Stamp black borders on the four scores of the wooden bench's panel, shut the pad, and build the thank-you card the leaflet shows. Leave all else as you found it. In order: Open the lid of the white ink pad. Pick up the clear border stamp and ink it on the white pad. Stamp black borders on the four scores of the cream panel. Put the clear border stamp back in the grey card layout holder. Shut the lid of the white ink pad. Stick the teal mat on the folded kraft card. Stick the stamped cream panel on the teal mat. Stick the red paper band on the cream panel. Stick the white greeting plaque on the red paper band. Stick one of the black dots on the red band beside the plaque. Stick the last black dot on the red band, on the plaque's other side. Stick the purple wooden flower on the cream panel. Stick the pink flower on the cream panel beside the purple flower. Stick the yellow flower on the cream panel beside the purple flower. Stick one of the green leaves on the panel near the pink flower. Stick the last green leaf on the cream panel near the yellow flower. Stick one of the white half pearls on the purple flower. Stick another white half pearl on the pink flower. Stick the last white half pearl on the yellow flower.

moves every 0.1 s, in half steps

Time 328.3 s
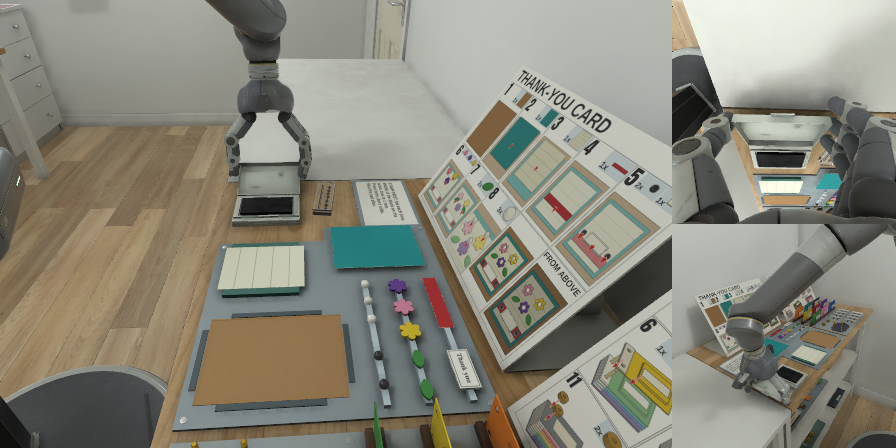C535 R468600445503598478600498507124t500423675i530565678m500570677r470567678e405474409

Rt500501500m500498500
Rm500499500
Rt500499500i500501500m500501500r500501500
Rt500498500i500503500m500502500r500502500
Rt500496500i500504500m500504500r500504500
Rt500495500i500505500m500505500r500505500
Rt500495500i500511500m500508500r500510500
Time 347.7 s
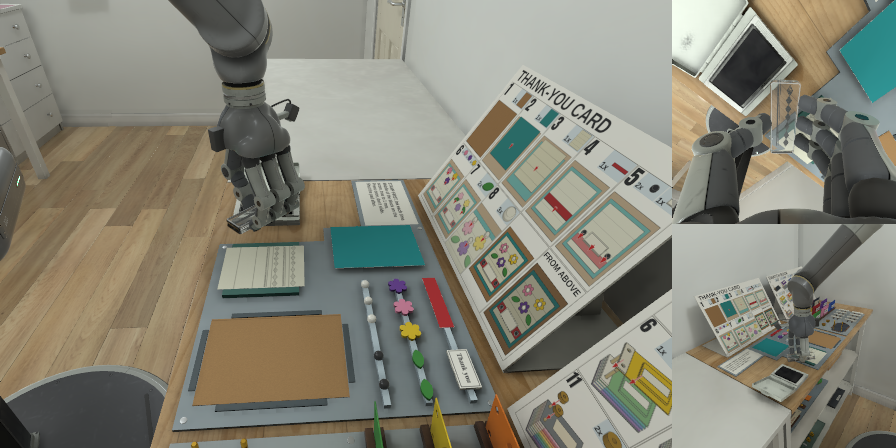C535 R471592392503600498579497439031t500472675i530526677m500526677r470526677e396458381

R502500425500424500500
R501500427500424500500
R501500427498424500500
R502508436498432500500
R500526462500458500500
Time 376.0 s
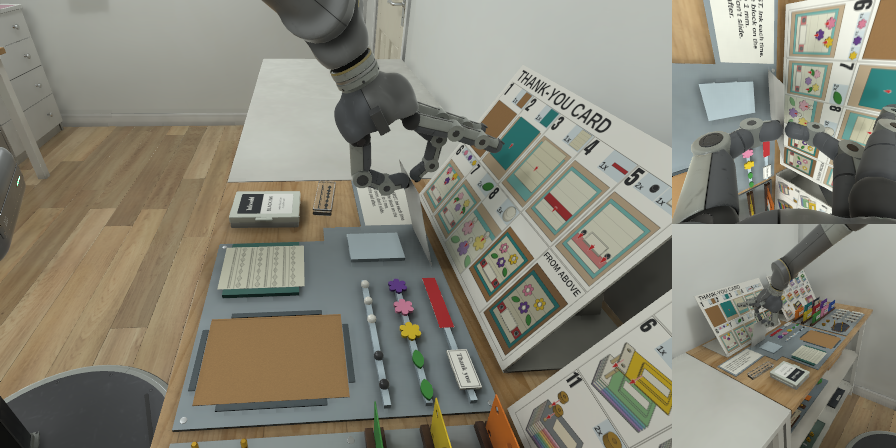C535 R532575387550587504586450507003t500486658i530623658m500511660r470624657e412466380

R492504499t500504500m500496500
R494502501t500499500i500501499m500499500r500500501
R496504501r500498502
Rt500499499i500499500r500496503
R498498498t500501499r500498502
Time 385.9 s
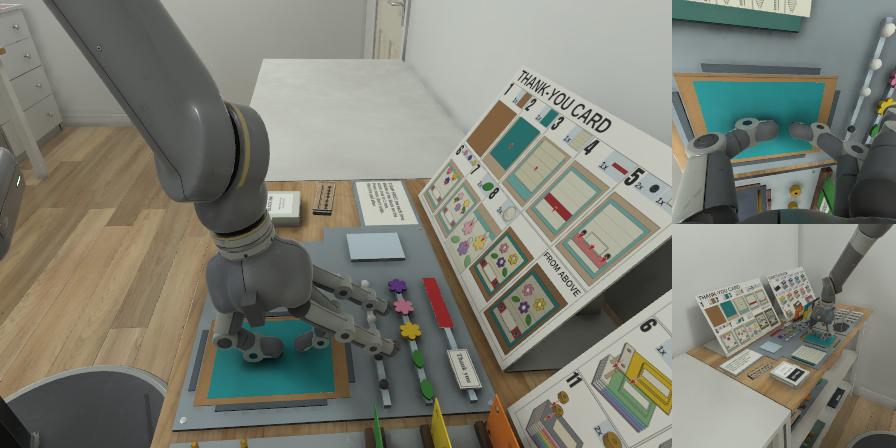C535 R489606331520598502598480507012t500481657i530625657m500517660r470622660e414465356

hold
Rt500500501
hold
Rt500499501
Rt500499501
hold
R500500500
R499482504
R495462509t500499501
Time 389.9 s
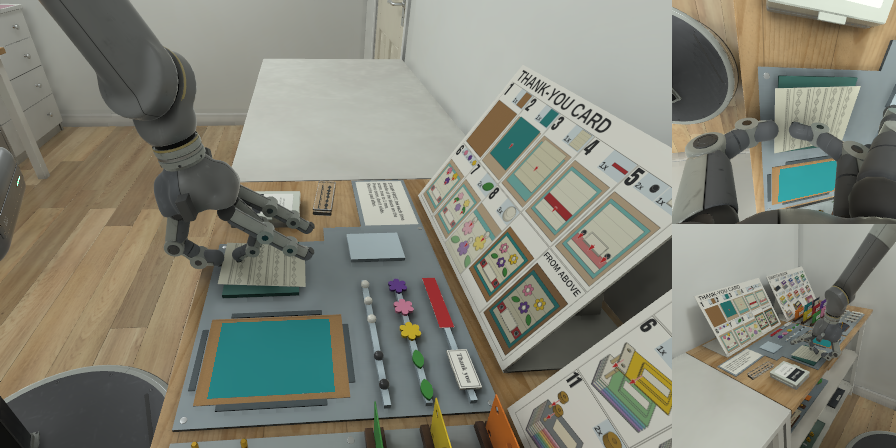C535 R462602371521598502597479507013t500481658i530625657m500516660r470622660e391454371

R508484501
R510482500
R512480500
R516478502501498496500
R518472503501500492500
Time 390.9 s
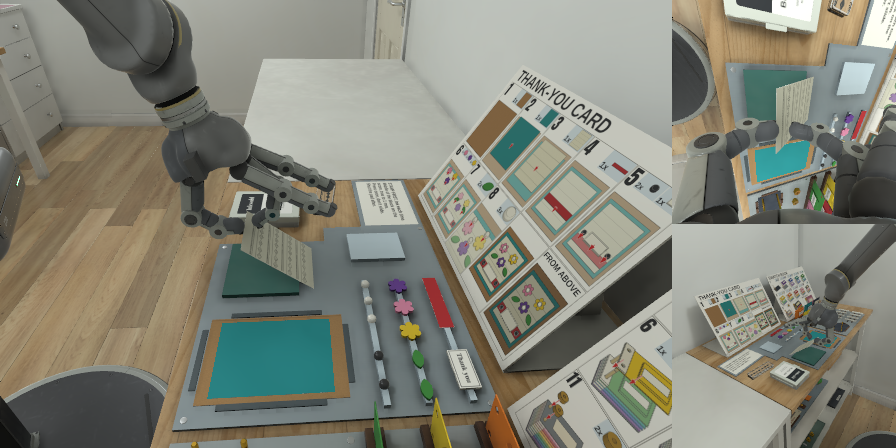C535 R472586371534594503594466507012t500482657i530625657m500516660r470622660e380451367

R534464503500500486500
R538468502500500486500
R540474502502500486500
R540478504502500486500
R534484503500500488500
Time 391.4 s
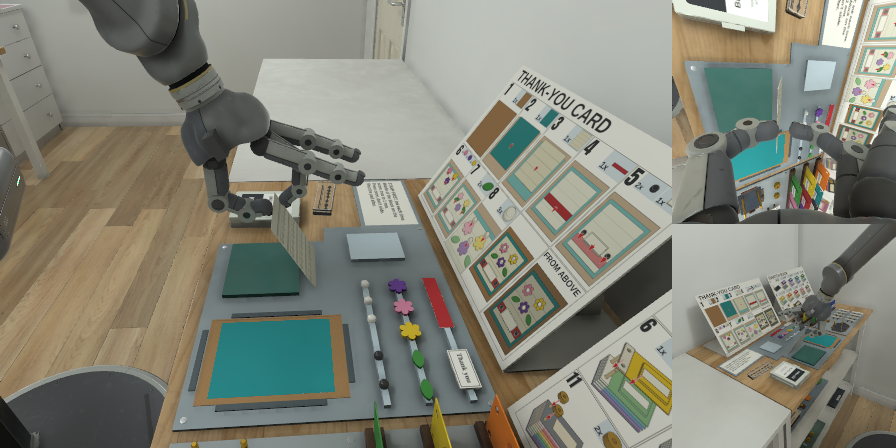C535 R482579372544589504589455507012t500482657i530625657m500516660r470622660e378450366

R532488503500500490500
R524492502501500492500
R516498500
R508508499500500498500
R504516501
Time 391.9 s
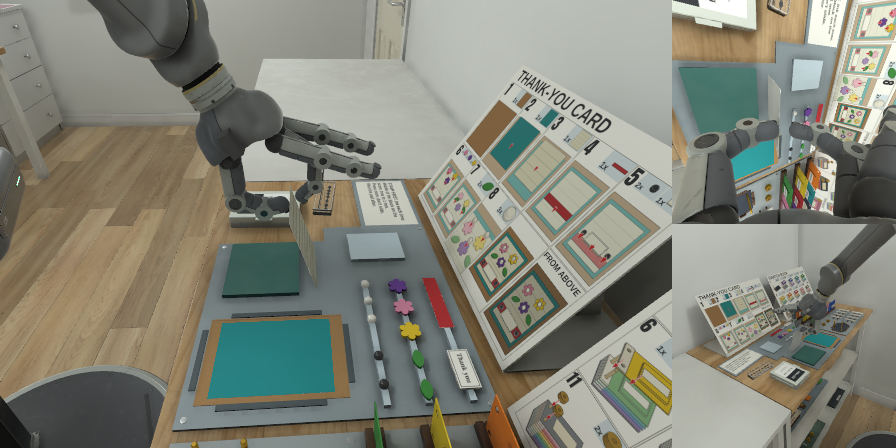C535 R488578372550587504587450506012t500482657i530625657m500516660r470622660e381451367

R502512500
hold
hold
R498500500t500504500m500496500r500503497
R496502499m500495500
R494504499t500504500m500495500
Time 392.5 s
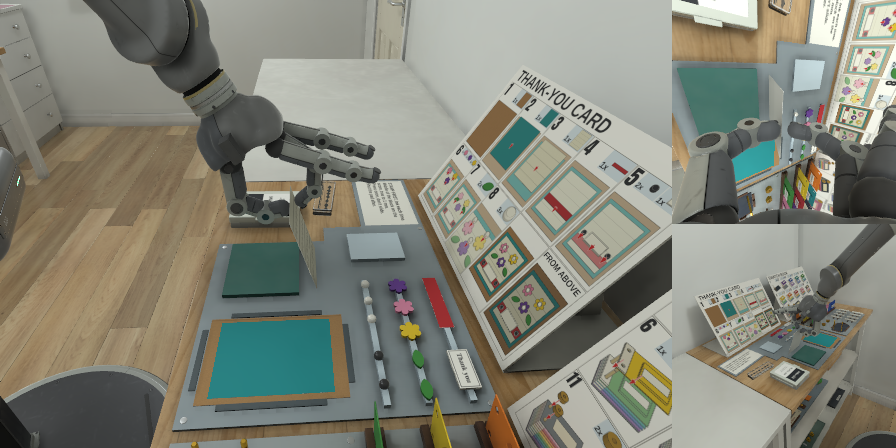C535 R488579372550587504586450506007t500484657i530625657m500514660r470621660e382451367

R492504499t500504501m500495500
R492504501m500495500
R494504501t500504500m500496500
R494504499t500500499m500499499
R494504499i500498502r500503497
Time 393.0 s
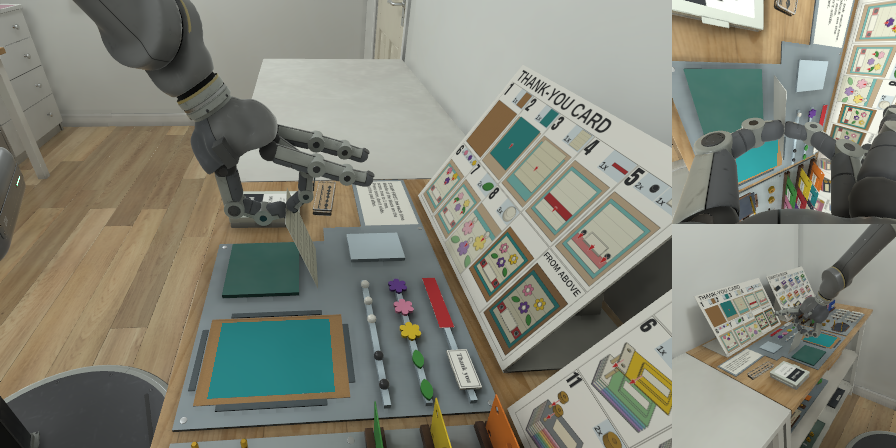C535 R486580372550587504586450507000t500488658i530625657m500509661r470621660e381451367

Ri500497503r500502498
R500496500r500502498
R500478498i500499501
R501460494
R504460476499500504500r500503497
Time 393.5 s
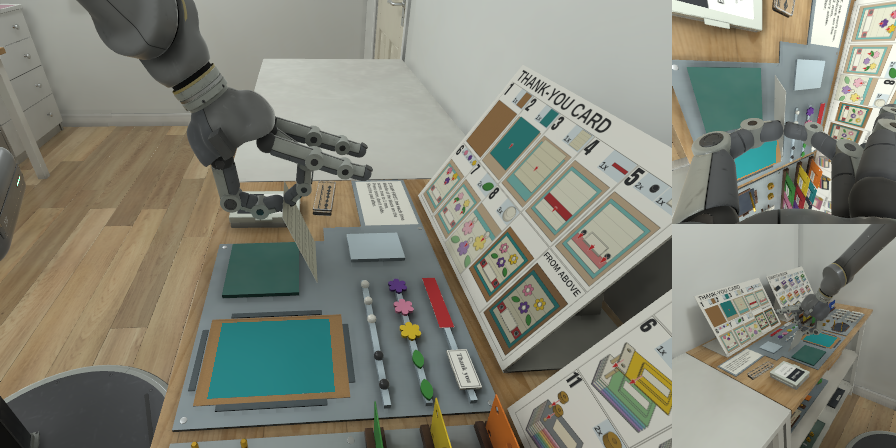C535 R486576372550587504586450506000t500487658i530622659m500509660r470619662e378450366

R512472451498500510500
R518486424499500518500
R523496404499500522500
R525500393499500522500e564516506
R525500391499500522500
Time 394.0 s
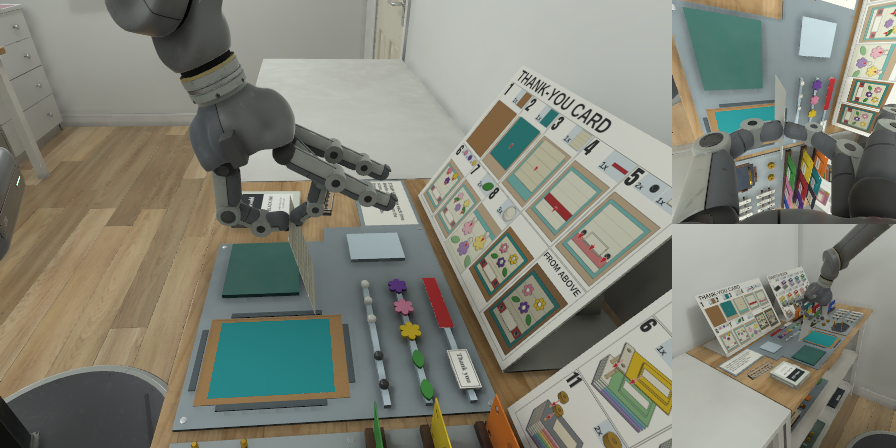C535 R490572350535594503593465507000t500487657i530622659m500509660r470617663e386452365

R523500404497500520500
R519504420498500516500
R510518451498500510500
R504528476
R501522492500502502500
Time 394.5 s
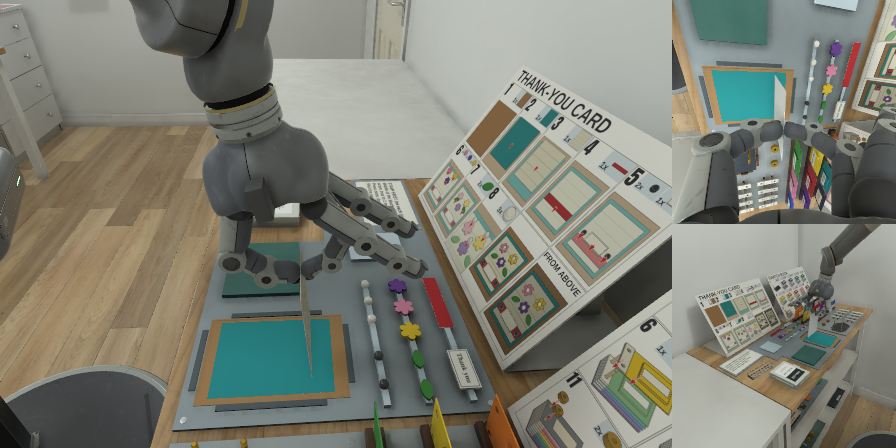C535 R494576332523597502597477508000t500487657i530622659m500509660r470617663e400457363

R500510498
R502504500498500500500
hold
hold
hold
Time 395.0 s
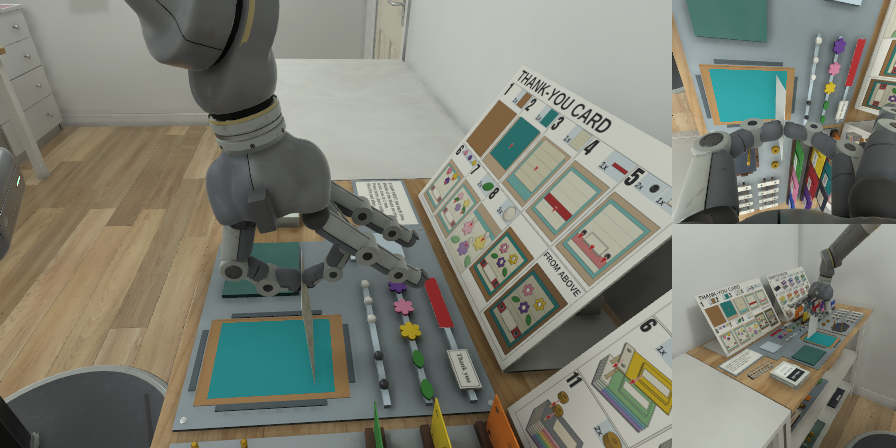C535 R494577331522597502597477507000t500487657i530622659m500509660r470617663e401458364

hold
R496502499502500500500
R494504497504498501500
R496504497
R500504498
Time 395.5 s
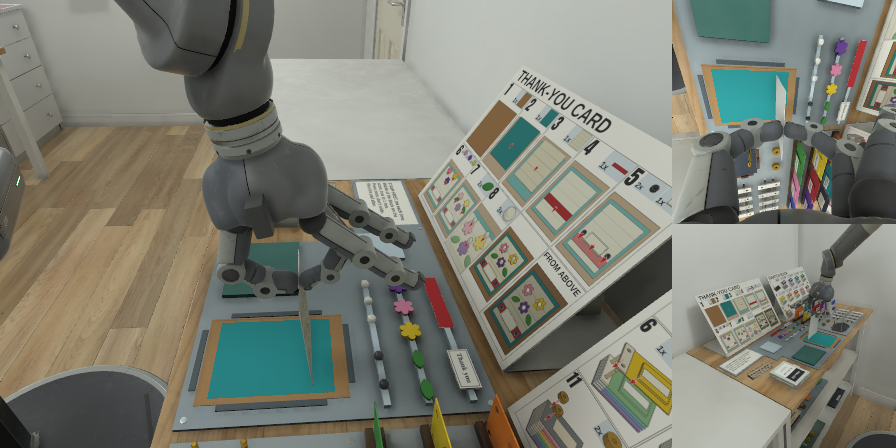C535 R494578331522597503597478508000t500487657i530622659m500509660r470617663e402458363

R500504500
hold
hold
Rm500499500
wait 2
R502500500498502500500r500503498
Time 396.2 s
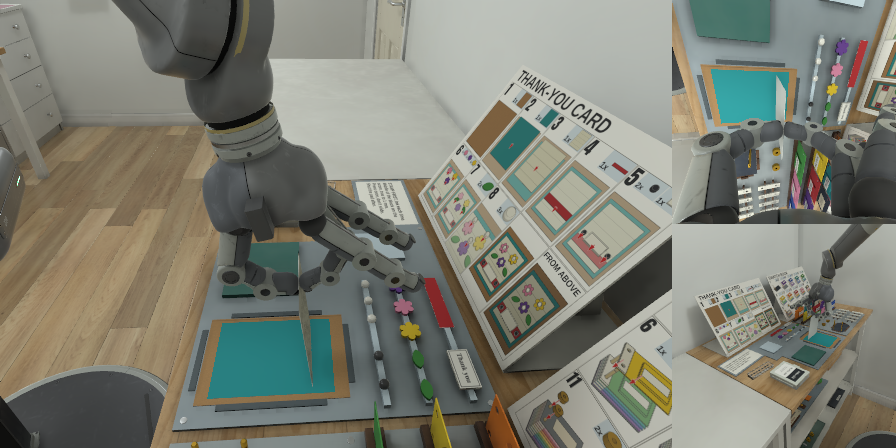C535 R494578331522597503597478508000t500487657i530622659m500509660r470617663e402458363

R506502501m500500499r500501500
R508504501498500500500t500498500m500502500
R508506499t500497500m500503500r500499501
R504508501t500495500m500505500
R500510500t500494501m500506500r500502498
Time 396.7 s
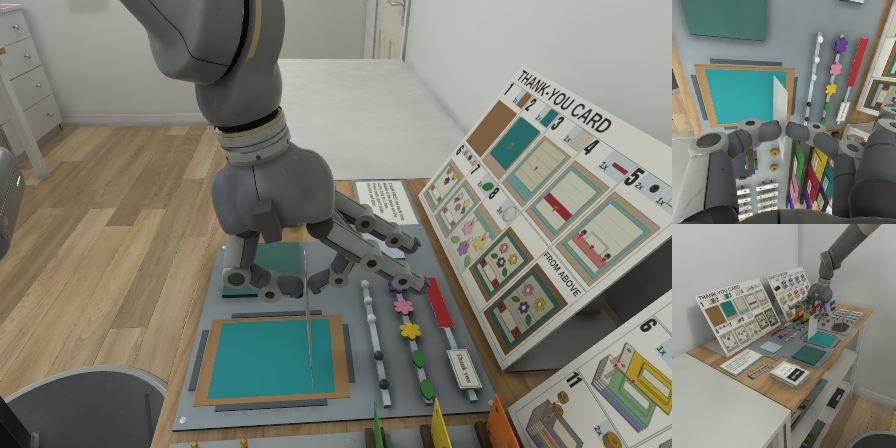C535 R495580331522597502597478508006t500484657i530622659m500513660r470617663e403459363

R488508498500500502500t500497500i500502499r500505496
R476504498499500504500t500499500i500502498r500506495
R470506497498500512500r500505496
R468510497499500520500i500502498r500503497
R472514500499500522500i500503497
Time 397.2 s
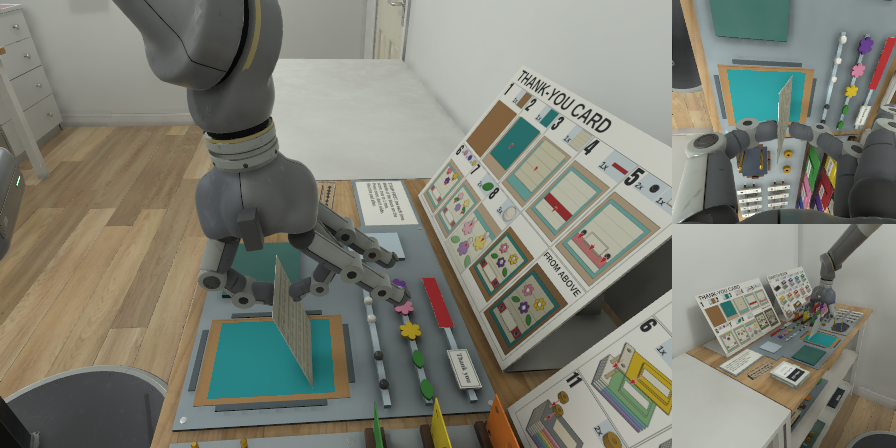C535 R488582331512599501599488508012t500482657i530622660m500516660r470622659e404459364

R474512498499500522500t500500501r500502498
R482508499499500518500r500504496
R492504499498500512500i500504496
R496502499499500506500
hold
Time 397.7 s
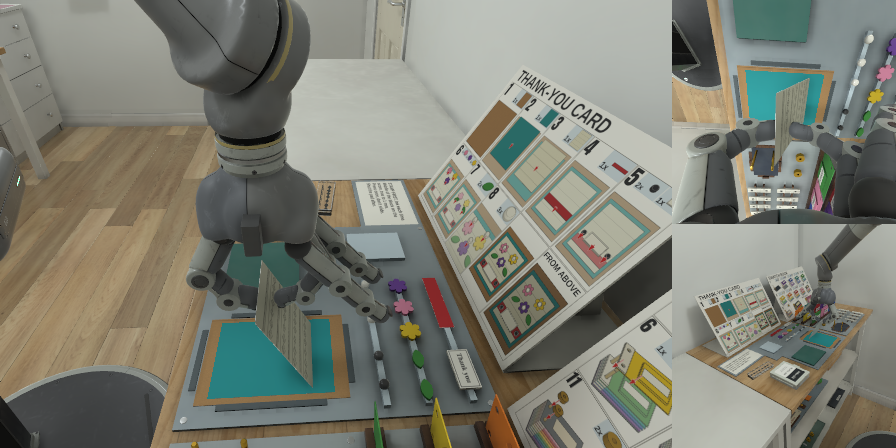C535 R484584330500600500600500508012t500482658i530622659m500516660r470622660e408461365

hold
hold
hold
R498484500502500490500
R496470499501500480500
R490472498502502476500
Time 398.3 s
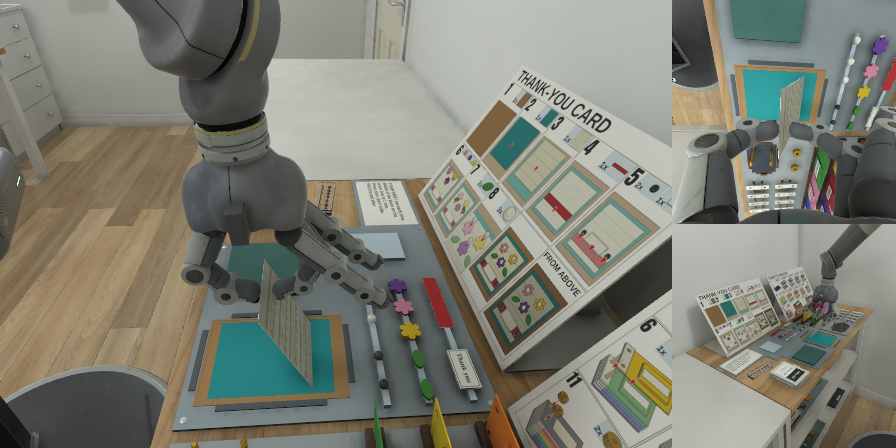C535 R484581330508600501599492508012t500482658i530622659m500516660r470622660e403459364

R490488500502502476500
R486502500500500484500
R478510499501500492500
R472520498501500496500
R466530497
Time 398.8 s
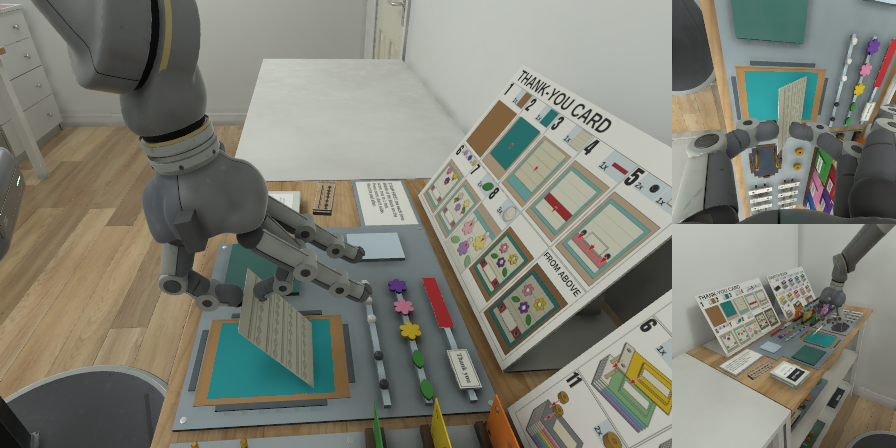C535 R478583330521598501598479507012t500482658i530622659m500516660r470622660e393454362

R468536497
R472538498
R476542498
R480544499
R486546498
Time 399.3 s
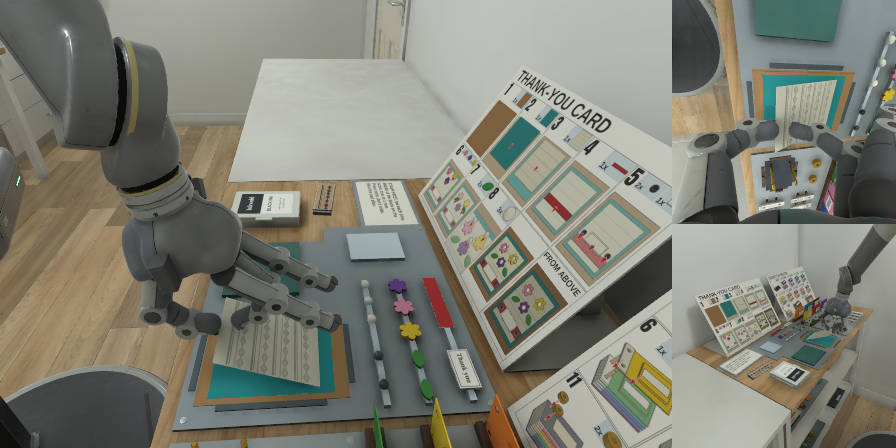C535 R471594329521598501598479507012t500482658i530622659m500516660r470622660e395455361

R490548498
R496542499
R498536500
R500528500
R502518500
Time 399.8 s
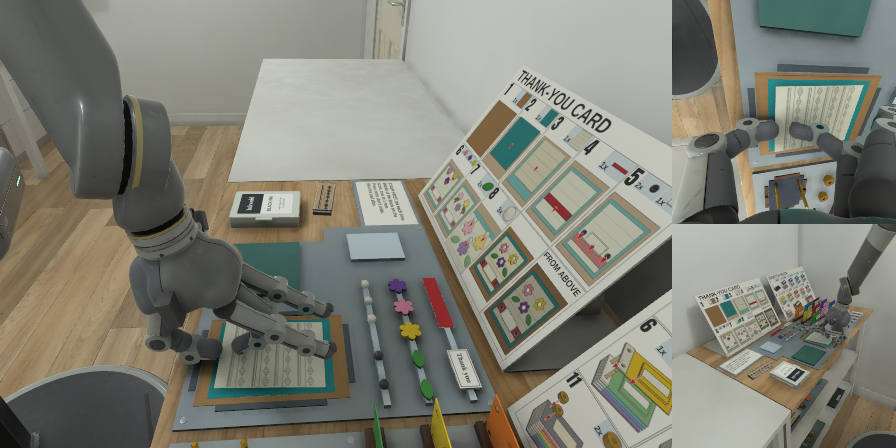C535 R471604329521598502598479507012t500482658i530622659m500516660r470622660e403459359

R502508500
hold
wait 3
R500502500
R502502500
hold
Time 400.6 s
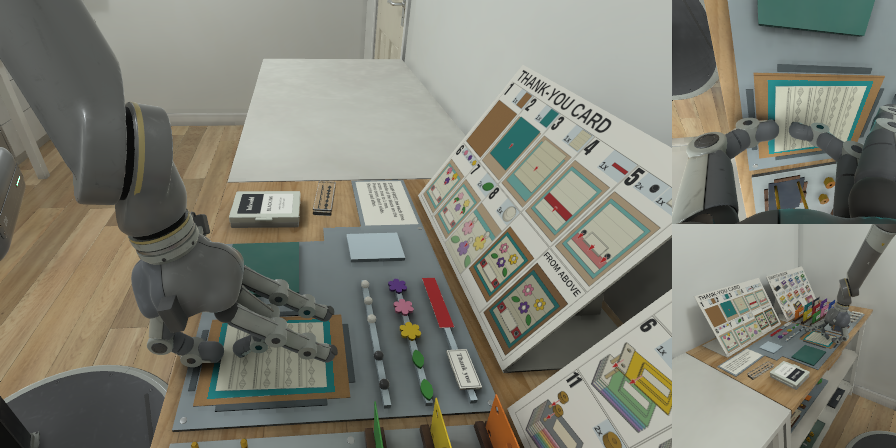C535 R471605329521598501598479507012t500482658i530622659m500516660r470622660e404459358

hold
R500500500
hold
R498500500
R496500499
R494498499
R494496501
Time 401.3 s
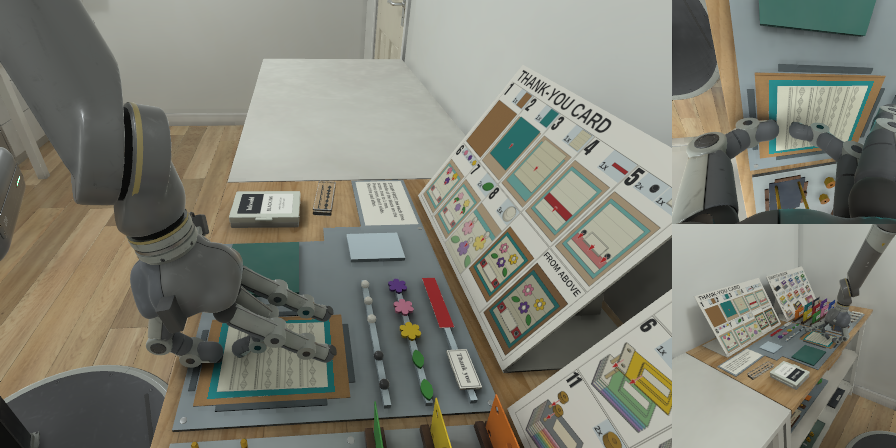C535 R470605329521598501598479507012t500482658i530622659m500516660r470622660e404459358

R504486501
R520480501
R542486504
R560498505
R568502507
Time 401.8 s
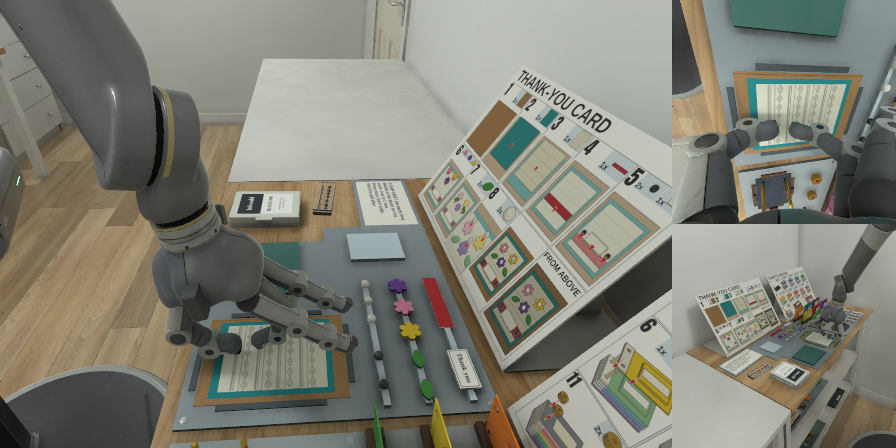C535 R479602330521598501598479507012t500482658i530622659m500516660r470622660e407460360

R564504506
R546510505
R528518504
R512518502
R502512498
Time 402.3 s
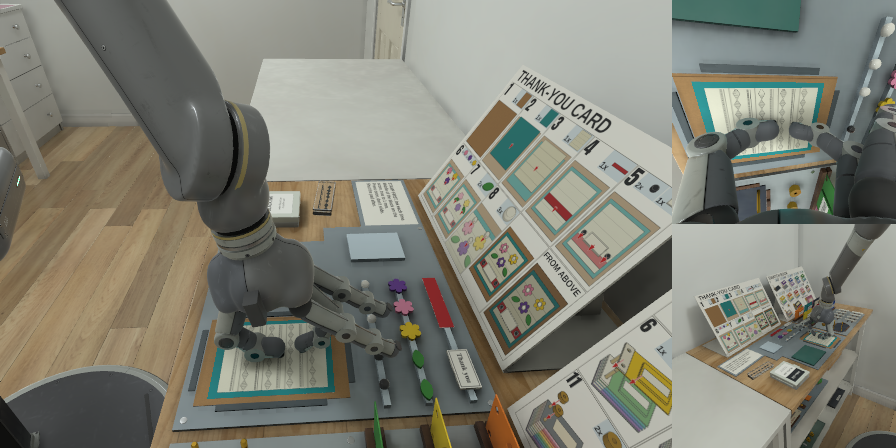C535 R490606331520598502598480507011t500482658i530622659m500516660r470622660e415466361

Rt500499500
hold
hold
Rt500495501m500503500
R500502498
R498498498t500494501
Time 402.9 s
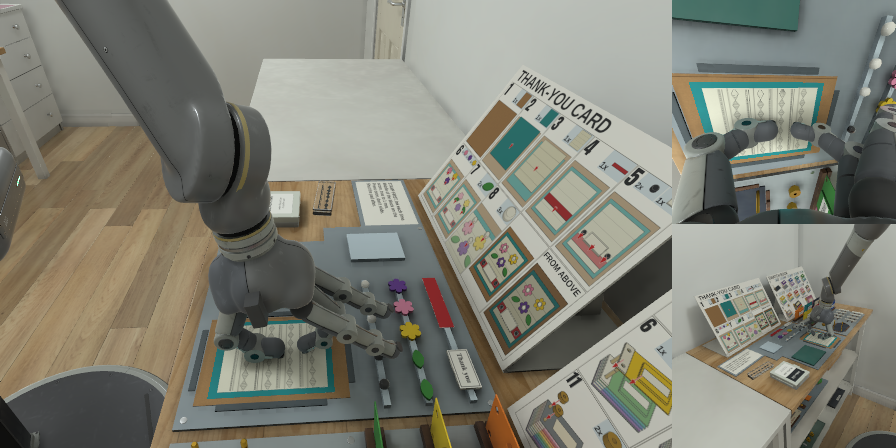C535 R490606331520598501598480507016t500480657i530622659m500519660r470622660e415466361

R498492500
R501474504500506500500t500496501
R509458509500518500500t500500501
R517468523502542502500t500502500e497500556
R525488534501564506500e518518578
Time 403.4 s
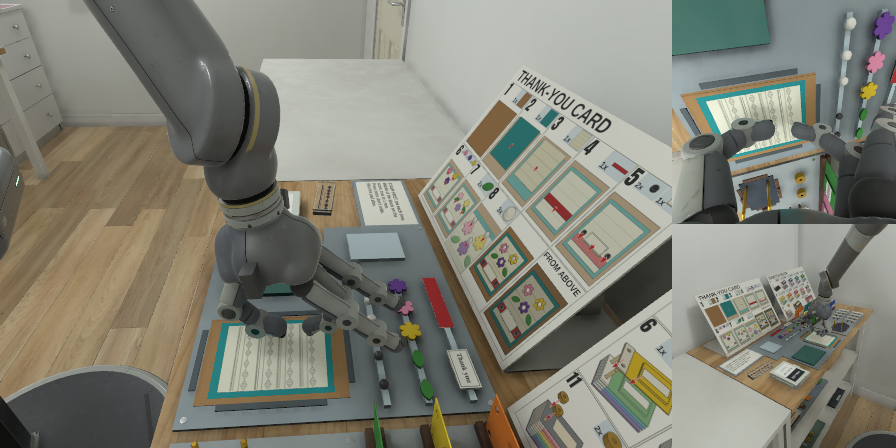C535 R491599333520598499597480490020t500477658i530622659m500519660r470622660e413464368

R534500544501574506500e527532587
R536500544501582506500e531542590
R536500544503588507500e535550588
R539502547503592507500
R541502547505594505500
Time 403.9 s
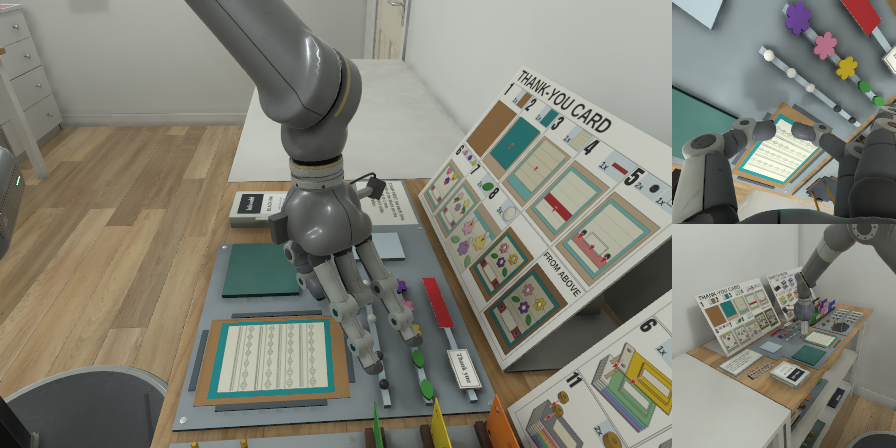C535 R502599347506599489553488416018t500478658i530622659m500519660r470622660e422477391

R544500543506594503500
R547500538506594501500
R551502534506594499500
R554502531508596499500
R557502525509596497500
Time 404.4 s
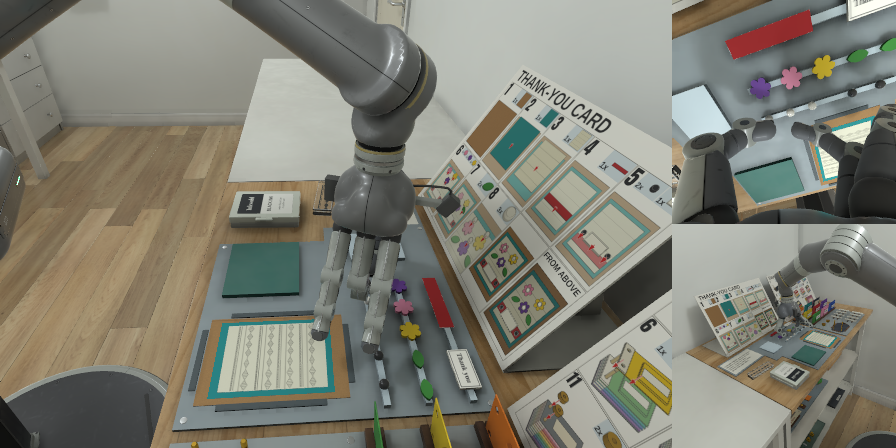C535 R514599356498600493472493404018t500478658i530622659m500519660r470622660e433496403

R559502521507594497500
R559500521505594495500
R559502521503596494500
R558502519503594492500
R556504517503584492500
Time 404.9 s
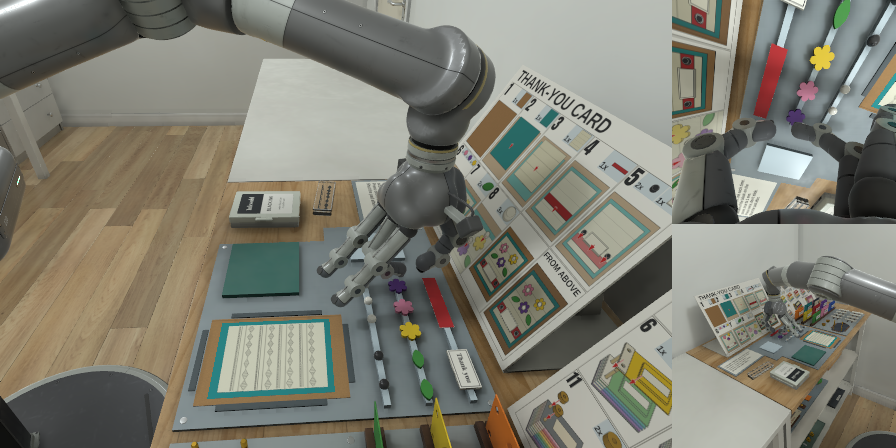C535 R532599363499600499404499473018t500478658i530622659m500519660r470622660e442513402

R547510511503554494500
R534516505501526496500
R518510503500510498500
R508502501
R502500498500500498500
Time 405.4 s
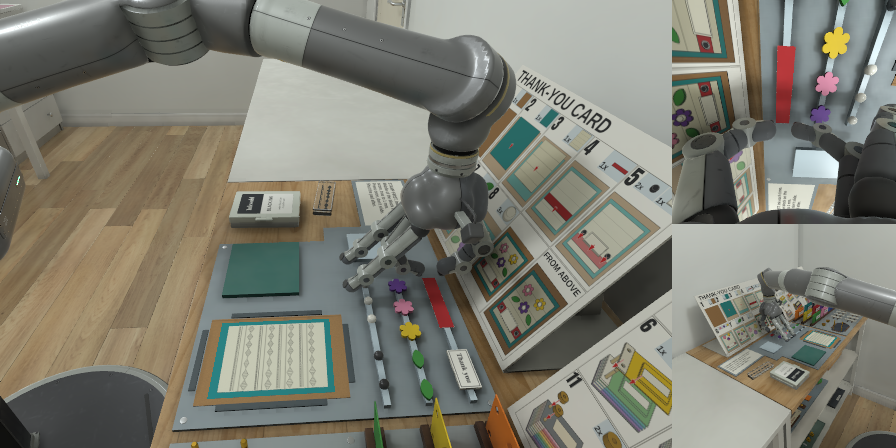C535 R539602365500600500400500492018t500478658i530622659m500519660r470622660e447521399

hold
hold
hold
hold
R500508500e501512504
R500518500
